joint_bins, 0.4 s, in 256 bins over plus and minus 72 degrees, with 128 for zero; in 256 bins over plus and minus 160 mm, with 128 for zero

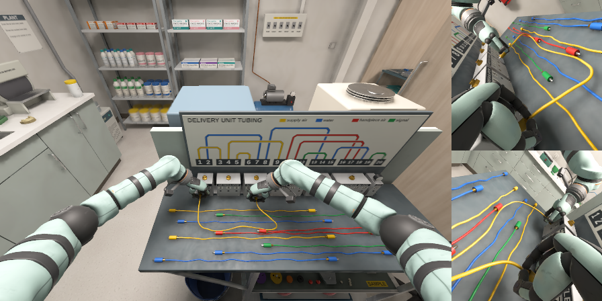R joints 46 41 -51 82 106 -69 -30, 477 -120 60, 0 0 -100, 14 99 0, 0, tips 15 31 90, 16 45 91, 5 38 53. L joints 51 32 -52 65 111 -72 -42, 509 104 40, 0 0 -100, -6 100 0, 0, tips 17 -30 91, 16 -44 91, 6 -38 53. Torso joints 361. Base. Head 0 38. Camera 94 0 642, 77 0 -64, 0 -100 0

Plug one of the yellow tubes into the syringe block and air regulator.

128 128 128 128 128 128 128 0 128 128 128 128 128 128 128 128 128 127 129 128 131 127 129 130 0 128 130 129 127 126 129 128 128 129 128 128 128 128 128 128
